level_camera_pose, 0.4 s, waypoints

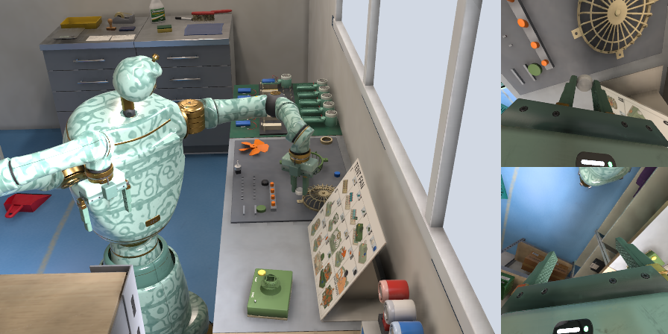R -404 835 1195, 0 100 0, 72 0 69, 110. L 130 1001 1556, 1 100 1, 86 0 -52, 29. Base. Camera 1113, -2 50 86, 100 3 0
R399709549500600500572500569110 L533750639501600501586500448029 B500500500

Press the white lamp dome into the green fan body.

L520752609501600500555499417019
